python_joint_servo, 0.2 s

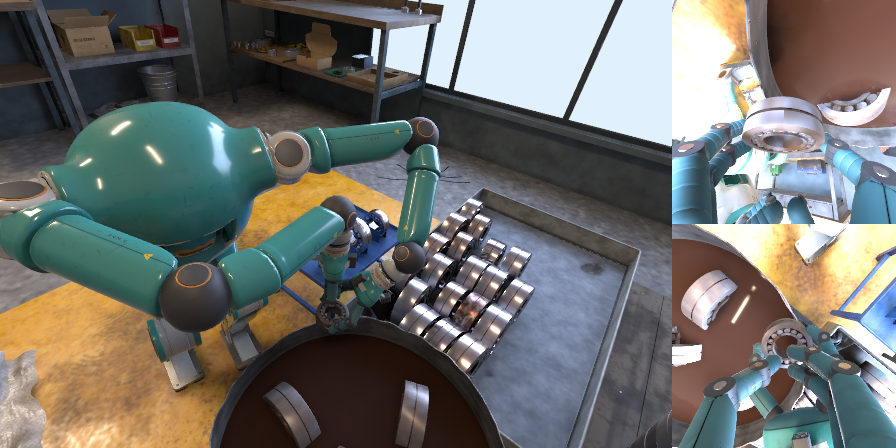R joints 136 2 -81 83 85 -88 -32, 366 229 488, 0 0 -100, -78 62 0, 6, tips 0 -12 145, 12 11 147, -12 11 147. L joints 89 103 -80 123 -47 49 -14, 365 232 426, -32 -63 -71, 90 -44 -1, 71, tips 0 44 145, 12 -45 146, -12 -42 147. Torso joints 72. Base. Camera 805 -113 1114, -63 49 -60, 58 81 5
right.servo_j([2.373, 0.039, -1.405, 1.445, 1.490, -1.535, -0.553])
right.gripper.move(0.006)
right.move_thumb(0.000, -0.012, 0.145)
right.move_index(0.012, 0.011, 0.147)
right.move_middle(-0.012, 0.011, 0.147)
left.servo_j([1.553, 1.795, -1.388, 2.141, -0.813, 0.864, -0.247])
left.gripper.move(0.071)
left.move_thumb(0.000, 0.044, 0.145)
left.move_index(0.012, -0.045, 0.146)
left.move_middle(-0.012, -0.042, 0.147)
torso.move(0.072)
base.move(0.000, 0.000, 0.000)

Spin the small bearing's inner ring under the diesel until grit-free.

right.servo_j([2.374, 0.037, -1.406, 1.447, 1.490, -1.537, -0.549])
right.move_thumb(0.000, -0.012, 0.146)
left.servo_j([1.554, 1.803, -1.387, 2.148, -0.811, 0.862, -0.248])
left.gripper.move(0.056)
left.move_thumb(0.000, -0.002, 0.129)
left.move_index(0.012, -0.006, 0.137)
left.move_middle(-0.012, -0.004, 0.137)
base.move(0.028, -0.002, -0.071)
